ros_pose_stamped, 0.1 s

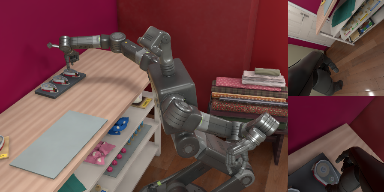R 521 -656 900, 3 -1 -100, -29 -96 0, 41, tips 15 8 124, 15 85 126, 7 44 74, -10 40 66, -22 39 60. L -121 463 921, 11 40 -91, -97 26 0, 12, tips 15 -27 124, 16 -65 126, 7 -44 74, -10 -40 66, -21 -39 59. Base. Camera 401 1533 1941, -13 -85 -51, -99 16 -1
right_pose: {position: {x: 0.5211, y: -0.6563, z: 0.8996}, orientation: {x: 0.989, y: -0.144, z: 0.016, w: 0.003}}
right_gripper: {position: 0.0409}
right_thumb: {thumb_x: 0.0147, thumb_y: 0.0083, thumb_z: 0.1244}
right_index: {index_x: 0.0148, index_y: 0.0848, index_z: 0.1259}
right_middle: {middle_x: 0.0066, middle_y: 0.0436, middle_z: 0.0738}
right_ring: {ring_x: -0.0098, ring_y: 0.0402, ring_z: 0.0658}
right_little: {little_x: -0.0215, little_y: 0.0388, little_z: 0.0596}
left_pose: {position: {x: -0.1212, y: 0.4629, z: 0.9214}, orientation: {x: -0.596, y: 0.775, z: 0.128, w: 0.166}}
left_gripper: {position: 0.0119}
left_thumb: {thumb_x: 0.0147, thumb_y: -0.0275, thumb_z: 0.1242}
left_index: {index_x: 0.0157, index_y: -0.0651, index_z: 0.1259}
left_middle: {middle_x: 0.0067, middle_y: -0.0437, middle_z: 0.0738}
left_ring: {ring_x: -0.0097, ring_y: -0.0401, ring_z: 0.0658}
left_little: {little_x: -0.0214, little_y: -0.0389, little_z: 0.0593}
base: {forward: 0.0000, left: 0.0000, turn_left: 0.000}

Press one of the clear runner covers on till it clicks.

right_pose: {position: {x: 0.5193, y: -0.6543, z: 0.8986}, orientation: {x: 0.994, y: -0.113, z: 0.001, w: -0.001}}
right_thumb: {thumb_x: 0.0147, thumb_y: 0.0085, thumb_z: 0.1245}
right_index: {index_x: 0.0148, index_y: 0.0841, index_z: 0.1255}
right_middle: {middle_x: 0.0066, middle_y: 0.0438, middle_z: 0.0735}
right_ring: {ring_x: -0.0098, ring_y: 0.0398, ring_z: 0.0654}
right_little: {little_x: -0.0213, little_y: 0.0392, little_z: 0.0594}
left_pose: {position: {x: -0.1211, y: 0.4630, z: 0.9214}, orientation: {x: -0.596, y: 0.775, z: 0.127, w: 0.166}}
left_thumb: {thumb_x: 0.0148, thumb_y: -0.0275, thumb_z: 0.1241}
left_index: {index_x: 0.0156, index_y: -0.0652, index_z: 0.1259}
left_middle: {middle_x: 0.0066, middle_y: -0.0437, middle_z: 0.0732}
left_ring: {ring_x: -0.0097, ring_y: -0.0401, ring_z: 0.0659}
left_little: {little_x: -0.0208, little_y: -0.0390, little_z: 0.0587}
